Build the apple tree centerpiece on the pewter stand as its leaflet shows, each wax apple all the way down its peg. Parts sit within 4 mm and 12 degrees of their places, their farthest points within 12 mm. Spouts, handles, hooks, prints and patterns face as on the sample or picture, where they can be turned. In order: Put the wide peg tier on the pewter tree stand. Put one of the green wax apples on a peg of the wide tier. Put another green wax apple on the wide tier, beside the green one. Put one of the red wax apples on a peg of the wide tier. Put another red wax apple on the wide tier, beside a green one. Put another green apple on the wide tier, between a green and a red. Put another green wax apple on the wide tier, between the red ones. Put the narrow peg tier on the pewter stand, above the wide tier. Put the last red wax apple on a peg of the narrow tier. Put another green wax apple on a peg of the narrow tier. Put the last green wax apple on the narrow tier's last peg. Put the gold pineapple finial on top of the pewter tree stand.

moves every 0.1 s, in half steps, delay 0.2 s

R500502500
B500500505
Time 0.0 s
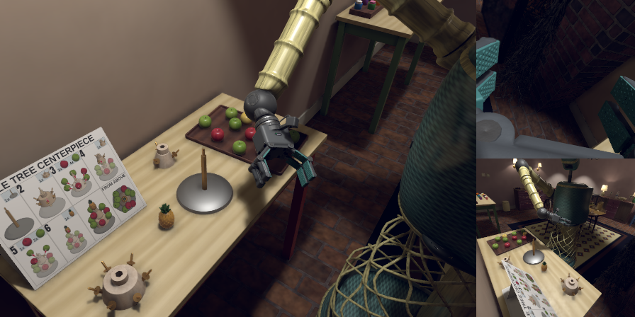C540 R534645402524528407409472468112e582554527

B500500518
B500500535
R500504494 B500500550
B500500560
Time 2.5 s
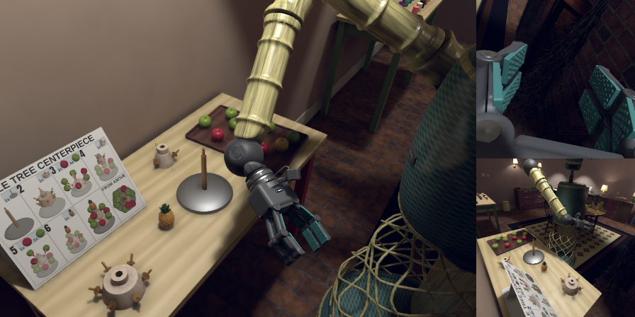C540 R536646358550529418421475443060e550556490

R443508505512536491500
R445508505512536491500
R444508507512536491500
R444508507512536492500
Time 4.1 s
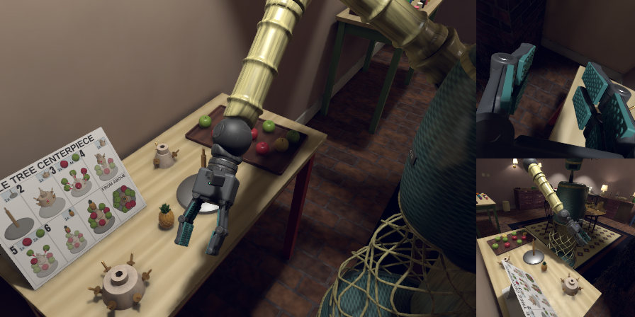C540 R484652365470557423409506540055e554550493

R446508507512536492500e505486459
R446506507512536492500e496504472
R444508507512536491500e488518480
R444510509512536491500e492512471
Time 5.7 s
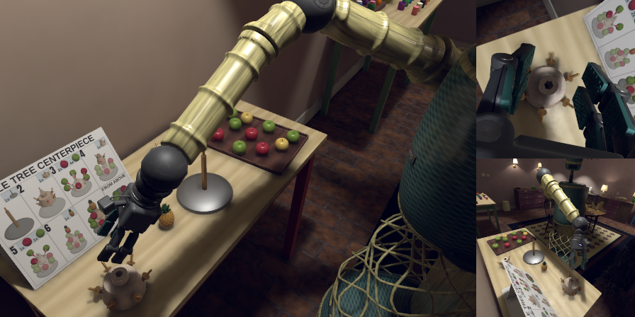C540 R439664372445582485474500596055e545568462

R498504501
hold
R499514502
R496536501
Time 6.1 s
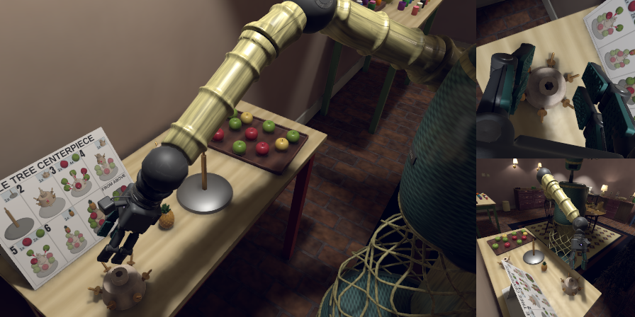C540 R439664372445582485474500596055e545568461

R492562502
R488580501e480554503
R490586501498500501500e476562504
R490588501e477568506
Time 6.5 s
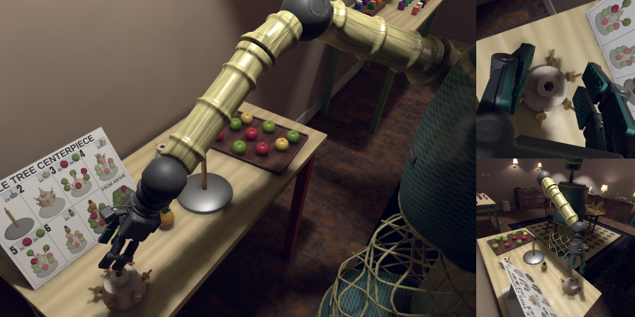C540 R437673372445582485474500596055e543572460

R490576501e480566510
R494558500e486548504
R496534499e495522497
R500514500e499504498
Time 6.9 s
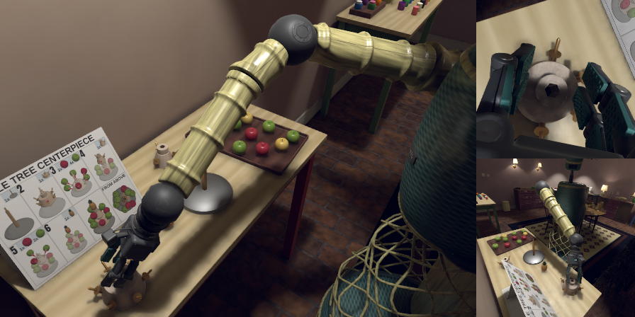C540 R435691373445582485474500596055e538588462

R502504499e502494499
Re501494502
hold
hold
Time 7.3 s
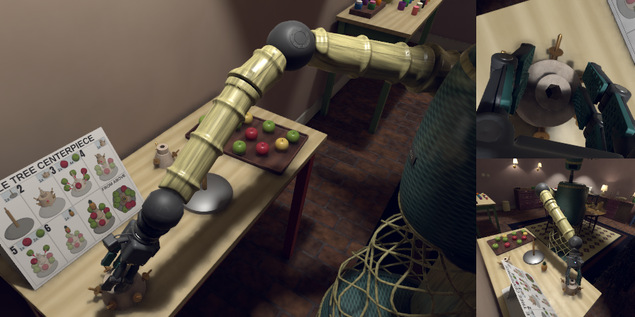C540 R435694373445582485474500596055e537591461

hold
hold
R501502498
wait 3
R500502500500502500477
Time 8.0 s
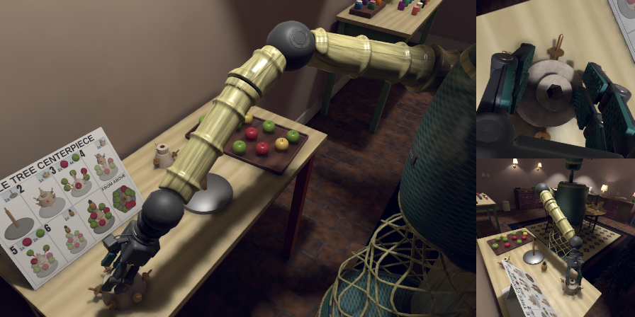C540 R435694372445582485474500596055e537591461

hold
hold
hold
hold
R502502499500500500491
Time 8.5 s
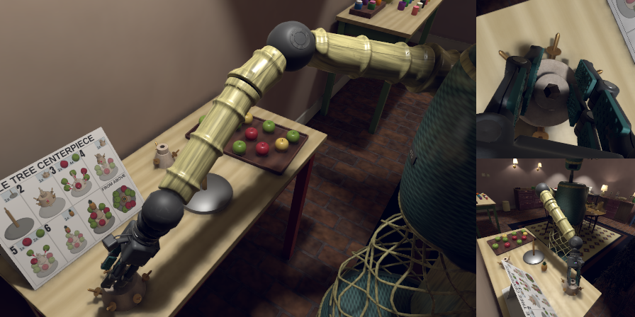C540 R435694372444582485474500597038e537591461

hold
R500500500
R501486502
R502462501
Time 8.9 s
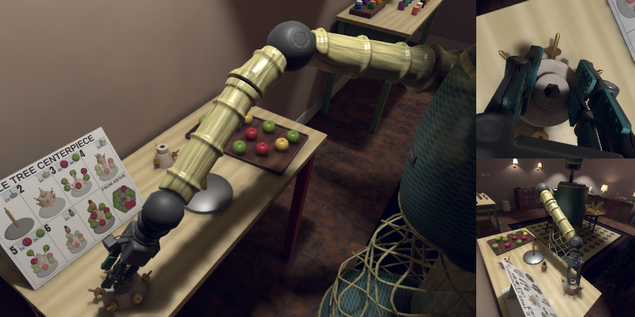C540 R435694372444582485475500597038e537591461

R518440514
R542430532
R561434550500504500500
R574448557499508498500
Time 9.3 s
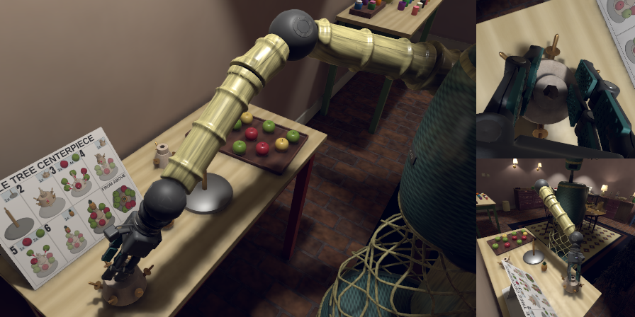C540 R438685374444582485475500597038e538585463

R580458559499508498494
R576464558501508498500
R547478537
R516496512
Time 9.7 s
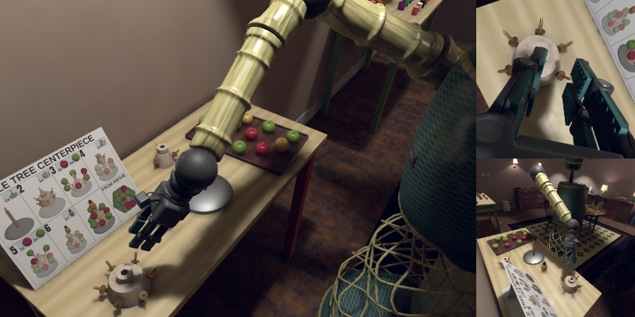C540 R454673386443581487479501598032e545564474

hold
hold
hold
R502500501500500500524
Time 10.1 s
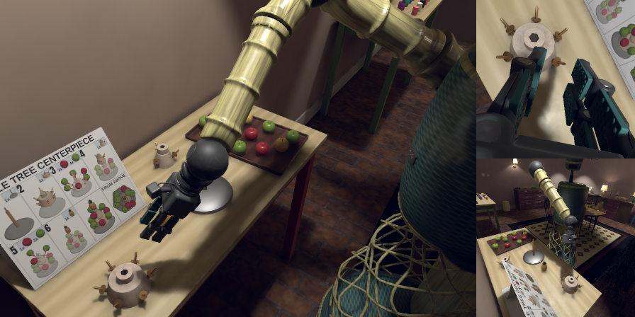C540 R457671389444582489481500598031e548558478

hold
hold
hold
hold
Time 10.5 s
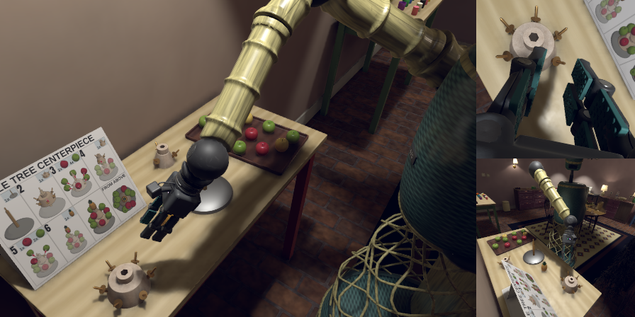C540 R457671389444582489481500598031e548558478

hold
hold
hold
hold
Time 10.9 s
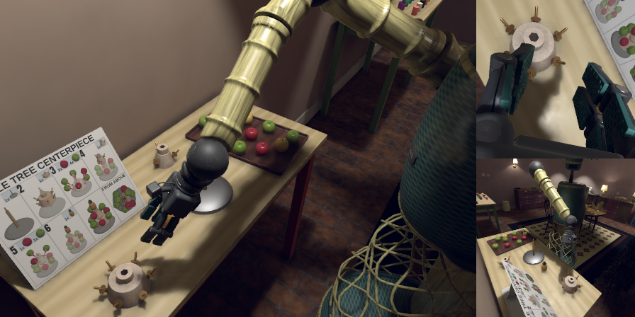C540 R458671389444582489481500598055e548558478

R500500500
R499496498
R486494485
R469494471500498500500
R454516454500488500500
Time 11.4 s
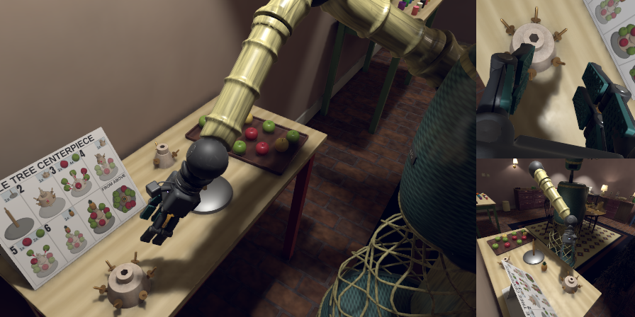C540 R457670389444582489481500598055e548558478

R443538445500478500500
R451552451498480501500
R464552466499486502500
R483532482
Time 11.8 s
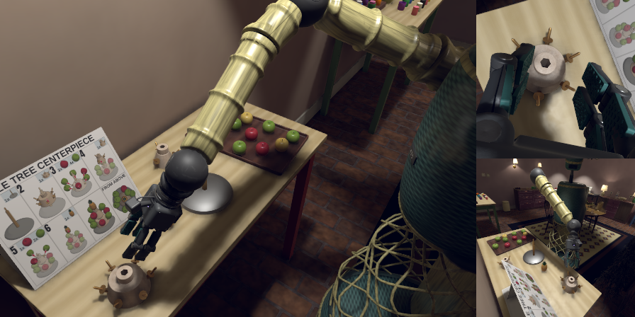C540 R447675379446582483470500596055e543569474

R496512493
hold
hold
hold
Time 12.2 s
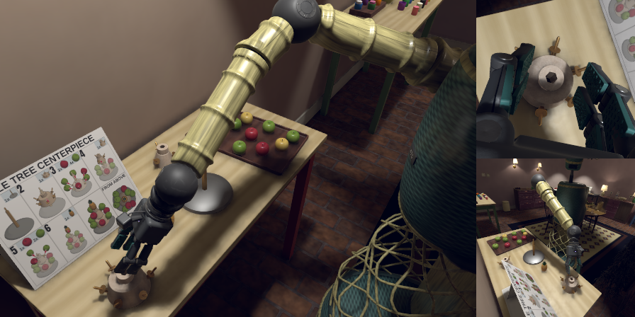C540 R443680375446582481466500594055e540578471

hold
hold
R501502502
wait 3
R491516496500498500500
R481532493
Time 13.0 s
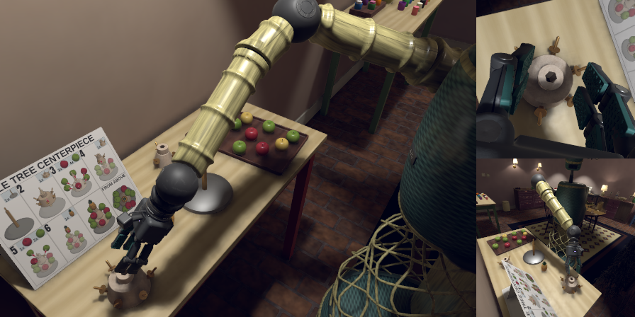C540 R443680376446582481466500594055e540578471

R477548492
R479554491
R488546493500500500500
R495534497
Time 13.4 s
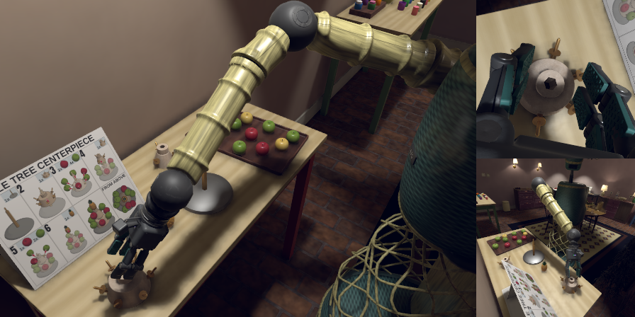C540 R440686375446582480466500594055e538584469

R498518501
hold
hold
hold
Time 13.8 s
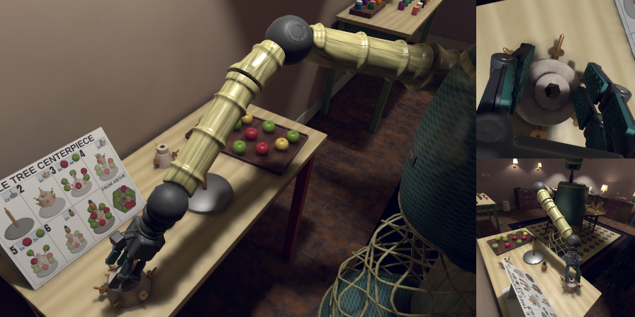C540 R438694374446582480466500594055e537590467

hold
R500502500500500500476
hold
hold
hold
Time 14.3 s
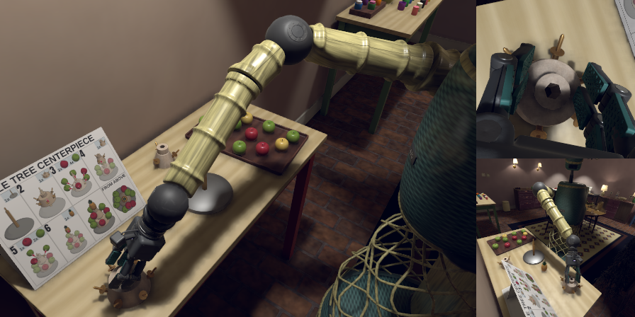C540 R438694374446582480466500594052e537590467

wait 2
R500500500
R500498500500500500490
R502484501
R503460503
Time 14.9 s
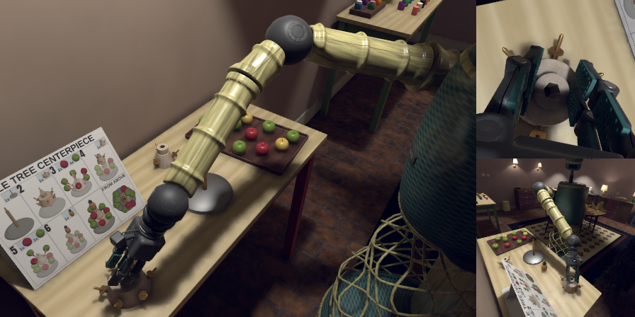C540 R438694374446582480466500594038e537590467

R518442514
R542432532500502500500e523414537
R563434549500504500500
R575442560500508500500
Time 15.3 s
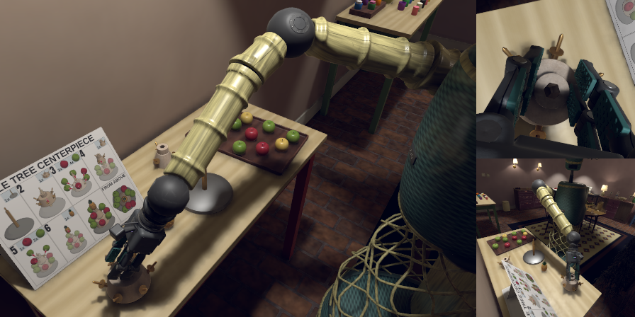C540 R439686375446582480466500594038e538584470

R580452563501510498500
R580458563501510498500
R582458565500508500500
R583458567500510500500
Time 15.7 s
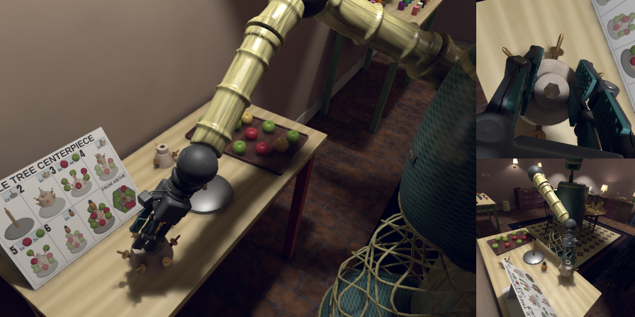C540 R455673387445582483471500596038e546563480

R583458567501510498500e553424548
R580460565501510498500
R578460566502510499500
R579460570500510500500
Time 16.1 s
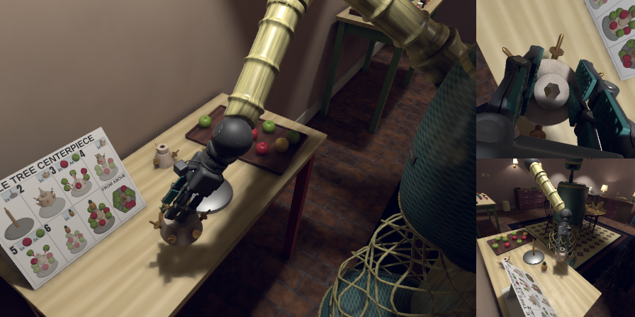C540 R472664401444582487477500597038e556546491

R576460574499510498500
R573462577499510498500
R568466581502510499500
R563470584502510499500
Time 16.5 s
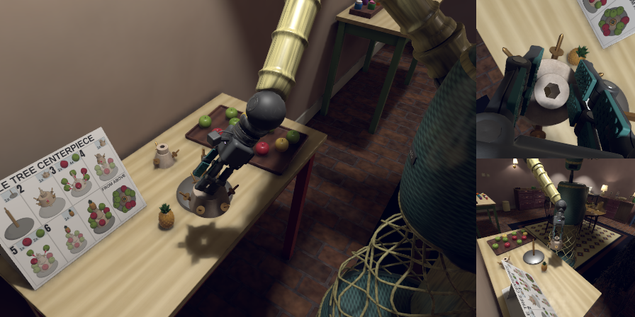C540 R489654416443582490484500599038e568534504

R552474591501510498500e570464568
R540478599499510498500e570472574
R519484592
R495490572
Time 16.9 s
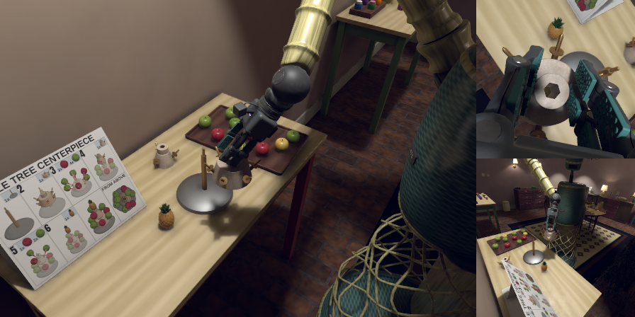C540 R503647434443582495491500600038e582525519

R485496544502502499500
R490498515
hold
hold
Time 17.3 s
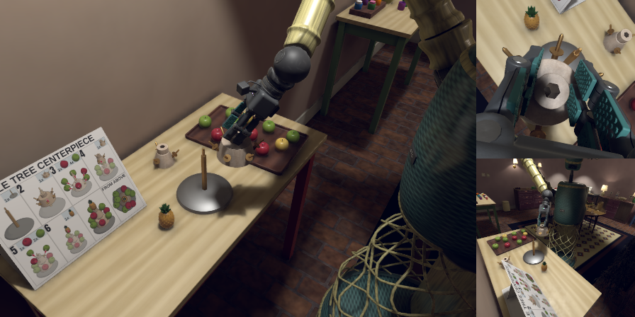C540 R504644450443582496494501600038e590525531

hold
R475500509
R451496518
R437492521500502500500
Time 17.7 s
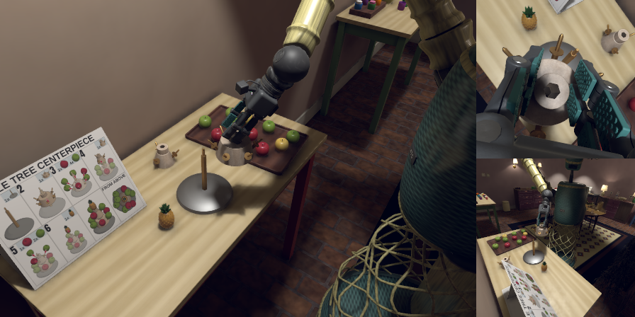C540 R503644450443582497494500600038e591524531

R432492525
R432500525500502500500
R435510522
R456526514
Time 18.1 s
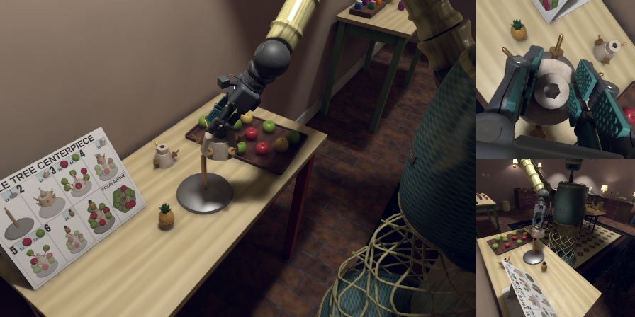C540 R491643455443582497495500600038e588527532

R479538508
R494538502
R500534500
R502530499
